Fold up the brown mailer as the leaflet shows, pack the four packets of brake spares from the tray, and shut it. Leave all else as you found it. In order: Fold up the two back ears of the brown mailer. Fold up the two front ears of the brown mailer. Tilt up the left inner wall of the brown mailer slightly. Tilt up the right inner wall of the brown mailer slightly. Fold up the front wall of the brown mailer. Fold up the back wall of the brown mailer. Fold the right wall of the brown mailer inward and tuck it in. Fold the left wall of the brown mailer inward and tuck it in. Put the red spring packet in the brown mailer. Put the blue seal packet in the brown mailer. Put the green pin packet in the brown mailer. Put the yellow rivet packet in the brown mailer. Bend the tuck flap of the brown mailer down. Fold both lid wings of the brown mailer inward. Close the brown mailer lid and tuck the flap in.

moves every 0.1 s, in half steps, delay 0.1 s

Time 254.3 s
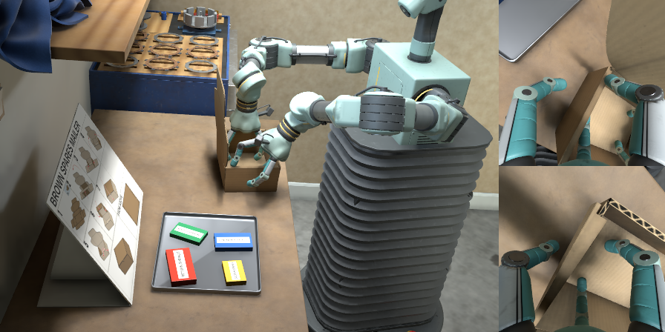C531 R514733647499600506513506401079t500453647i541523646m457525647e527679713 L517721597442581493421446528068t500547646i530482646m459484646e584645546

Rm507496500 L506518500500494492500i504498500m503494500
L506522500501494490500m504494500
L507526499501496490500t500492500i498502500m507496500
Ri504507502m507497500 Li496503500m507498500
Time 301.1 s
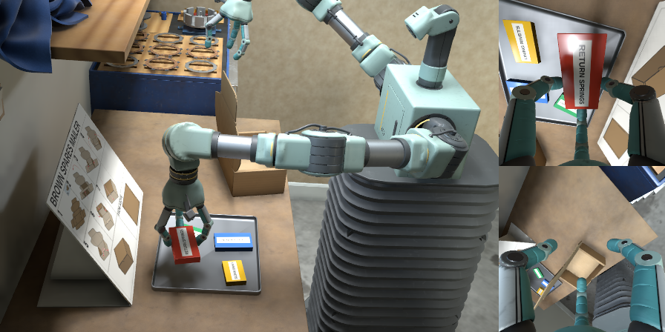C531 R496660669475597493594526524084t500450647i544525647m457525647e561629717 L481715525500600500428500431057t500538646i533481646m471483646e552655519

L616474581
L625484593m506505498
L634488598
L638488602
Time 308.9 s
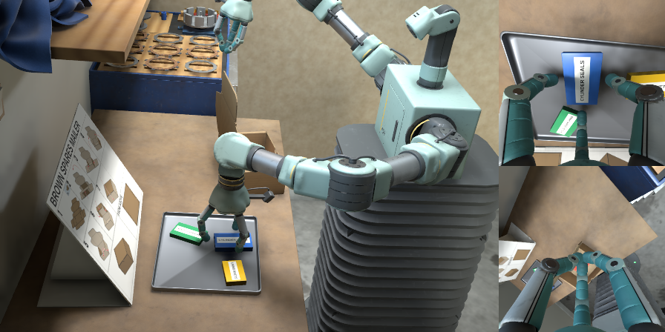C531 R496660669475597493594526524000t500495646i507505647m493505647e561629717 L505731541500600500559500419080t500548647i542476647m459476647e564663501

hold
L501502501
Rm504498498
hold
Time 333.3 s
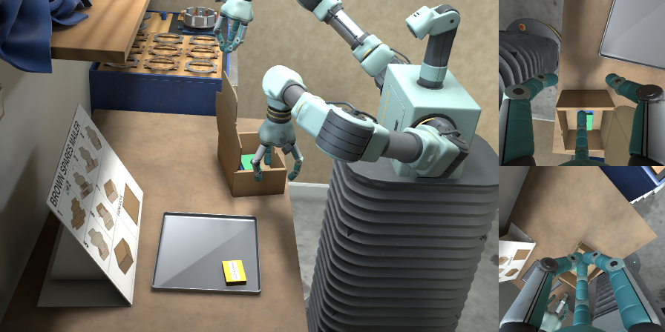C531 R497660669475597493594526523000t500494646i507505647m493505647e561629717 L532706576500600501426500432081t500549647i542476647m458476647e561643512

L452518349e559520429
L443520353499502501500e548518446
L434522356499504501500
L433522358
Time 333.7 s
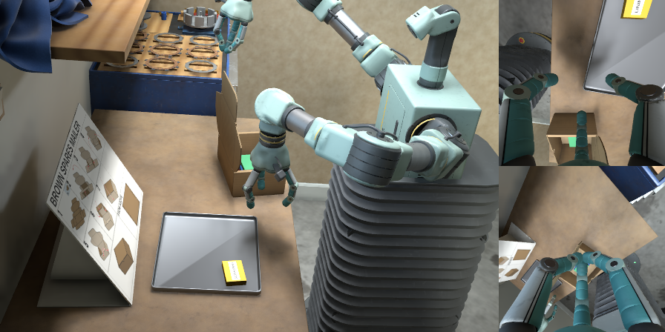C531 R496660669475597493594526523000t500494646i507505647m493505647e561629717 L526709551500600501426501433081t500549647i542476647m458476647e572646498

L433524358
L436528363499502501500
L446548384
L458564411499504501500
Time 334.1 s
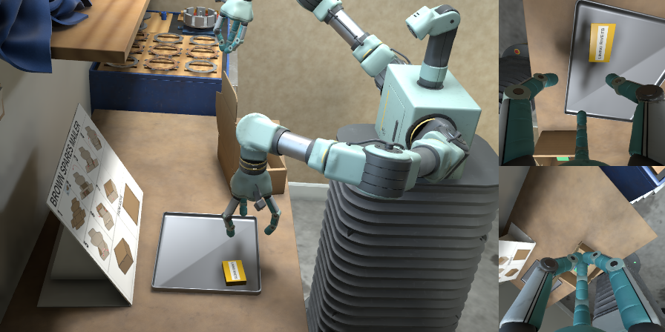C531 R496660669475597493594526523000t500494646i507505647m493505647e561629717 L515713528500600501425501434081t500549647i542476647m458476647e576650493

L476556448
hold
L499510496499500501500
hold
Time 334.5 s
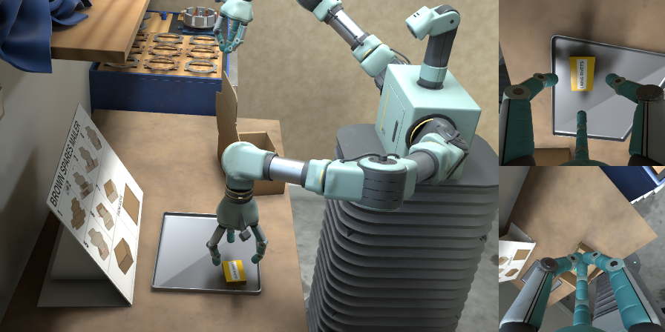C531 R496660669475597493594526524000t500494646i507505647m493505647e561629717 L509723516500600500424500436081t500549647i542476647m458476647e575656492

hold
hold
hold
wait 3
L504516501500502500500t500492500i493504500m507504500
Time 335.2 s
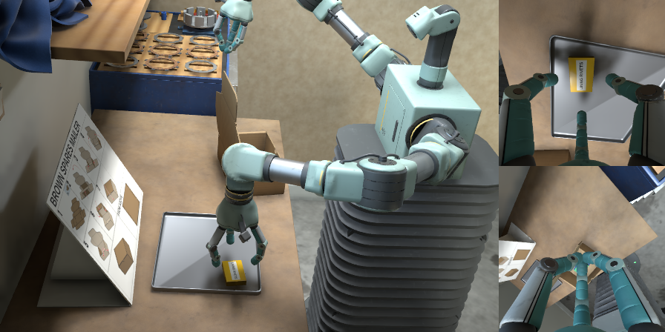C531 R496660669475597493594526523000t500494646i507505647m493505647e561629717 L509723517500600500424500435081t500549647i542476647m458476647e575656492

L504536501500504500500t500488500i490506500m510506500
L506548500t500488500i489506500m510506500
L504546501t500488500i489506500m511506500
L503532500t500497499i497502499m503502499
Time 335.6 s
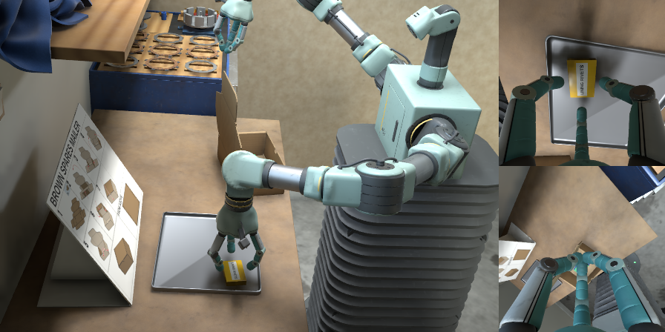C531 R496660669475597493594526524000t500494646i507505647m493505647e561629717 L509728517500600500423500437059t500537647i533481647m468481647e575658492

L503522500t500494499i492504498m508505498
L503510500t500499500i499500500m501501500
L501506501t500495499i495503499m504503499
Lt500492498i492507498m507504498
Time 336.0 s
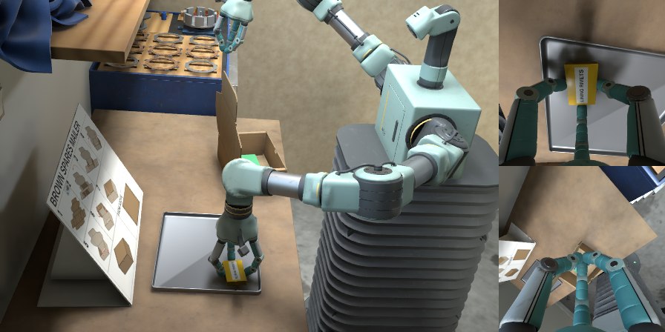C531 R497660669475597493594526524000t500494646i507505647m493505647e561629717 L510732517500600500423500437048t500533646i528482647m474485646e575660492

Lt500490497i489509496m510505496
Lm508504497
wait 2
Li490509497m507504498
hold
L503496500
L503488500
L503478500i491510496
L503456500
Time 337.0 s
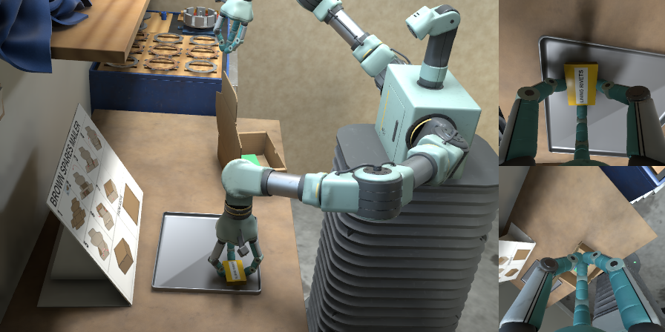C531 R496660669475597493594526524000t500494646i507505647m493505647e561629717 L509732517500600500423500437045t500532646i527483646m476486645e575660492

L503438503
Ri496497498 L503428503
L503432503
L501450501
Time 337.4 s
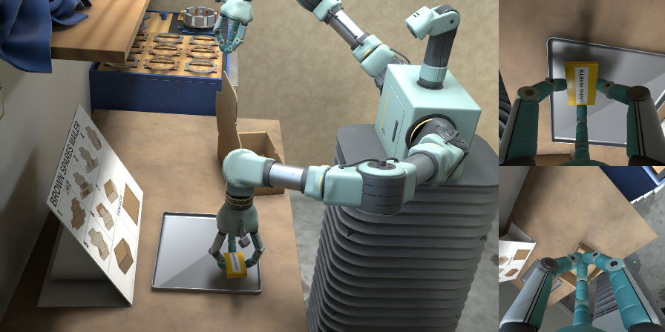C531 R496660669475597493594526524000t500494646i507505647m493505647e561629717 L510725517500600500423500437045t500532646i528484646m476486645e576657492

hold
hold
hold
Rt500502499
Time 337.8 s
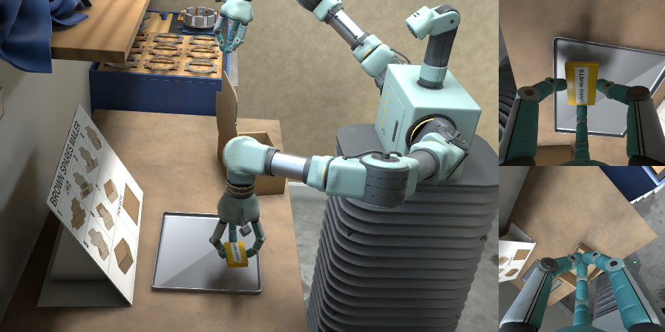C531 R496660669475597493594526523000t500494646i507505647m493505647e561629717 L509719517500600500423500437045t500532646i528484646m476486645e576654492

hold
L511478517i491511496m506504498
Rt500503498 L523446542
L540428579500498500500
L554436613500496500500e496458518
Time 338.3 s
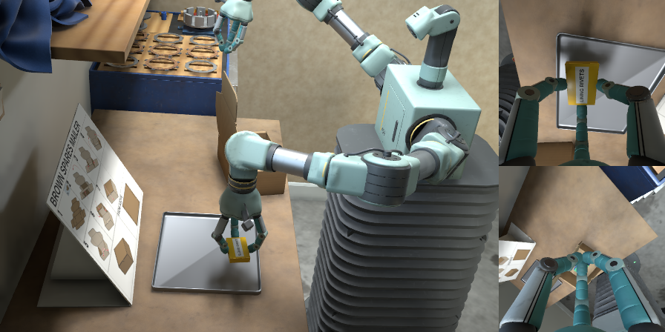C531 R496660669475597493594526524000t500494646i507505647m493504647e561629717 L511715520500600500423500437045t500532646i528484647m477486645e576653492

L566458635
L573476645500496500500
Rm505498498 L574484647500496500500
L573486648500496500500
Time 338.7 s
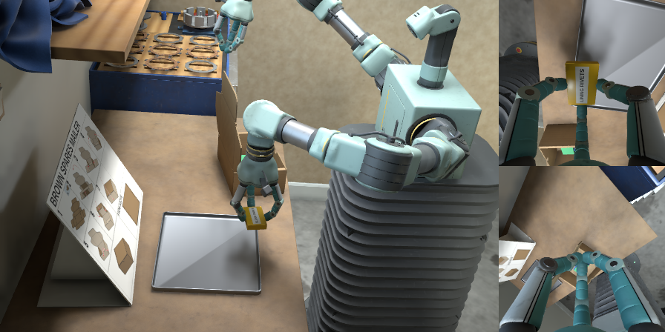C531 R497660669475597493594526523000t500493646i507505647m493504647e561628717 L521708541499600500424500435045t500532646i529484647m477487645e576647495

L566486650501496499500
L556486654501496499500
L539486657501496499500
L519486660500496500500e422480614
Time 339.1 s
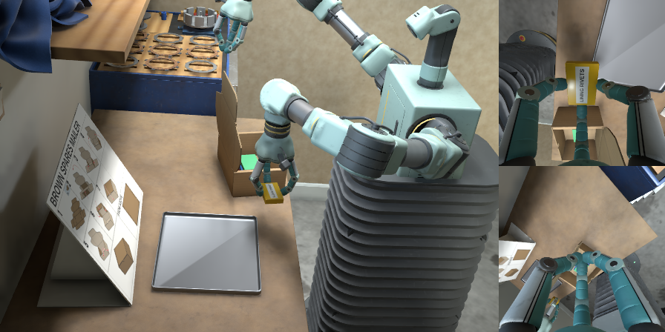C531 R497660669475597493594526524000t500493646i507504647m493504647e561629717 L531706568500600500426499433045t500532646i529484647m477487645e565643507

L498488661501496499500e420482629
L480488660m504504498
L466488657
L459488656501498501500
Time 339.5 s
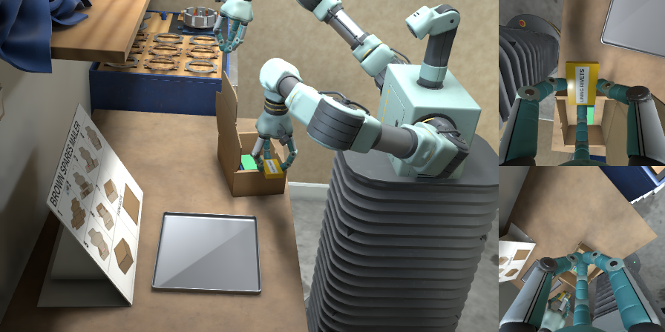C531 R496660669475597493594526523000t500493646i507504647m493504647e561628717 L529705591500600500427500432045t500532646i528485647m476487645e556641522

L454490654
L454492654501498501500
L460512635501498501500
L471546601
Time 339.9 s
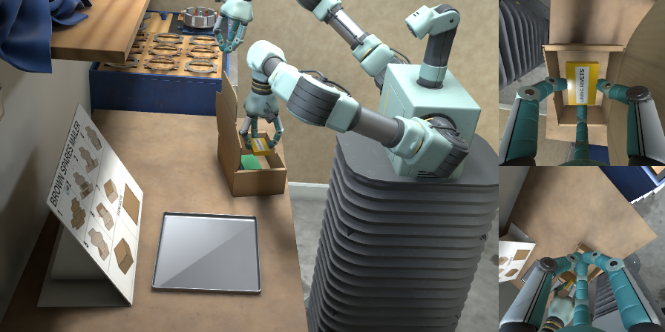C531 R496660669475597493594526523000t500493646i507504647m493504647e561628717 L522704616500600500428500431045t500532646i528485647m476487645e547640547

L483576560
L493588527
L499580507
L501562499
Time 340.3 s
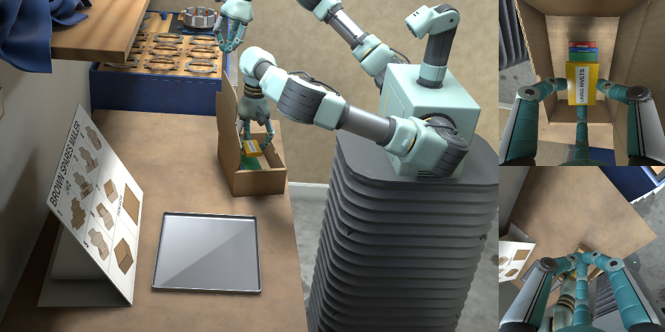C531 R496660669475597493594526523000t500493646i507504647m493504647e561628717 L518715626500600500428500431045t500532646i528485647m476487645e543647560

L503540497
L504520499
hold
hold
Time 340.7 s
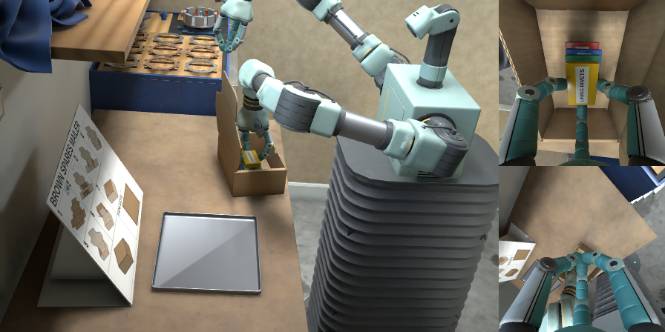C531 R496660669475597493594526523000t500493646i507504647m493504647e561628717 L518722626500600500428500431045t500532646i528485646m476487645e541652560

Lm503503499
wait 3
L501498496
L503498494
hold
hold
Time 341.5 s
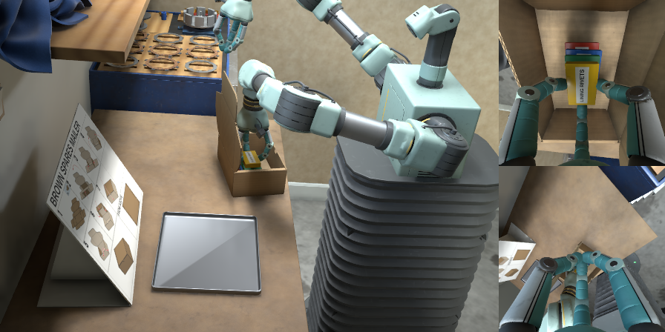C531 R496660669475597493594526523000t500493646i507504647m493504647e561628717 L518722626500600500428500431045t500532646i528484646m476487646e541652560

hold
L503496497t500493498i493507497m502503499
L501494499t500498499i498503499m501501499
L501488499t500501500i501500500m499500500
L501478499t500502500i502499500m498499500
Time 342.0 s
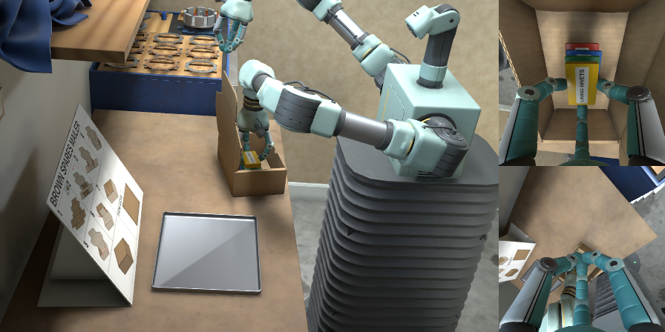C531 R496660669475597493594526523000t500493646i507504647m493504647e561628717 L518722626500600500428500431046t500533646i528484646m476487646e541652560

L503448497t500503500i503499500m497498500
L503424497t500504500i503498500m496497500
L503430497t500504500i504497500m493495501
Lt500503500i503498500m493496501
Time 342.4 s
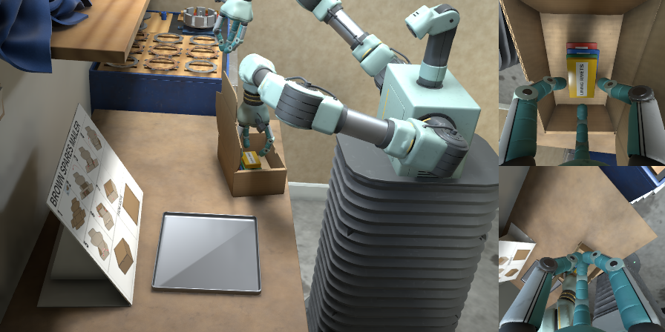C531 R496660669475597493594526523000t500493646i507504647m493504647e561628717 L518716626500600500428500431053t500536646i531483647m473485646e542649560

L504484499m495497501
hold
Lm499499500
Lm499499500
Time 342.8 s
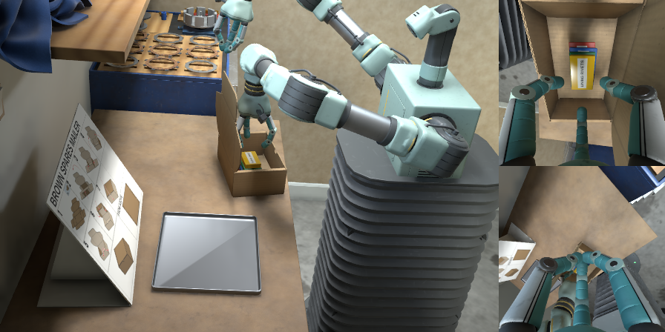C531 R496660669475597493594526523000t500493646i507504647m493504647e561628717 L518711626500600500428500431062t500539646i534481647m467481647e543645560

R506494477 L504482493501500501500t500495500i495502500m505502500
R510492442 L511456483504502504500m504502500
R512488405 L517440463513504510500t500495500m504503500
R512488383 L524440436523506517500t500495500i496503500m504503500
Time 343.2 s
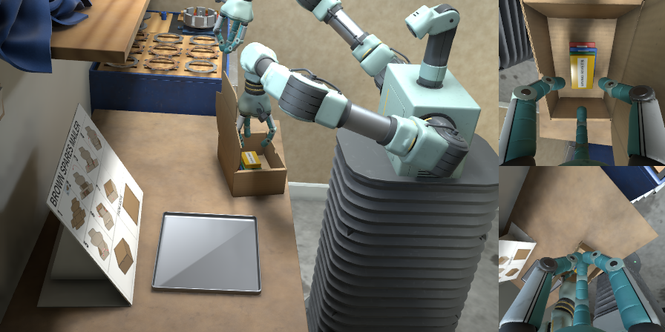C531 R497660667475596493594526523000t500493646i507504647m493504647e560628715 L519709626499600501428500431056t500536646i531482647m469482647e544644559

R513486375500502500500 L525454415530508521500t500495500i496503500m504503500
R512486374 L526466399534510525500t500495500i496503500m504502500
R513486375500502500500 L526474397536510527500t500495500i496502500m505502500
R512486380 L525480395537510528500t500496500i496502500m504502500
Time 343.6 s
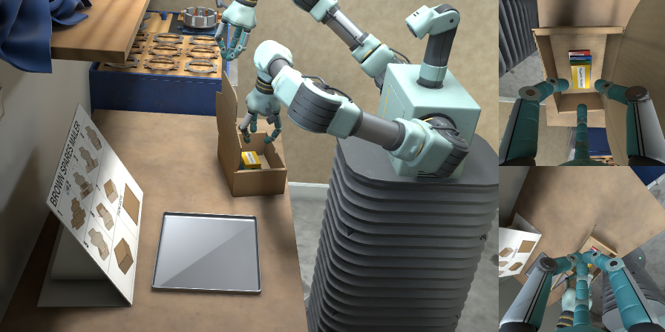C531 R498658648475597493594526523000t500493646i507504647m493504647e555625703 L522701615489598515425502434045t500530646i527485647m473485647e548642539

R513488381500502500500 L526482397537510528500t500496500i496502500m504502500
R515490383 L525482395537510528500t500496500i496502500m504503500
R514500398 L523482397537512528500t500496500i496502500m504503500
R512516425 L518484399537512528500t500496500i496502500m504503500
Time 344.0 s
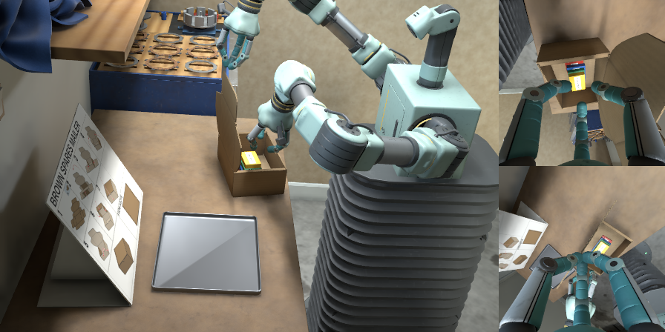C531 R500657629475597494594526522000t500493646i507504647m493504647e552622688 L525698599475590535421502439034t500524646i522487647m478487647e559650511

R508528458 L511488407537512528500t500496500i496503500m505502500
R506532483 L501490417537510528500t500496500i496503500m505502500
R507528499 L492494425537510528500t500496500i496503500m505502500
R516518507 L483496432537510528500t500496500i495502500m505503500
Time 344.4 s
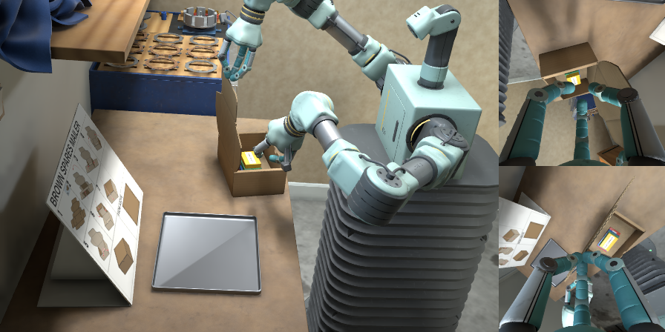C531 R502660618475597494594526522000t500493646i507504647m493504647e550623681 L527695583465576554417501444023t500519646i518490647m483490647e577663489

R527514510500500500500i495498498 L474498438538512529500t500496500i495502500m505503500
R535516510m504499498 L466502444538512529500t500496500i495502500m505503500
R541520512 L460504449538510529500t500496500i495503500m505503500
R547526512t500504498i496500498 L453506454538510529500t500496500i495503500m505503500
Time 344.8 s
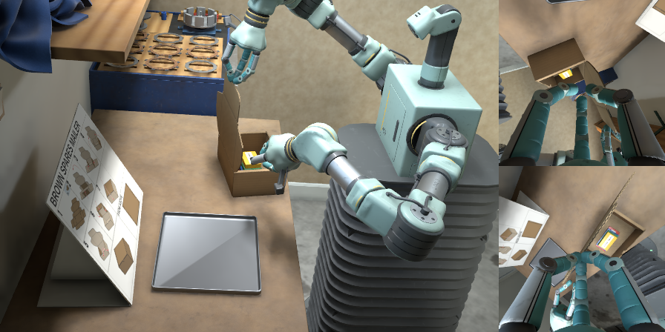C531 R505662619474596494594527522000t500492646i507502646m493502646e550624684 L524695573458557571413499450012t500514646i512493647m489493647e593674479

R548534514t500504498 L453506471534508525500t500496501i495503500m505503500
R547542512t500504498i496501499 L456506496527506521500t500496500i495503499m505503499
R541550512 L466502517518504515500t500495500i495503500
R538556512t500504498 Lt500497499i498501499m502501499
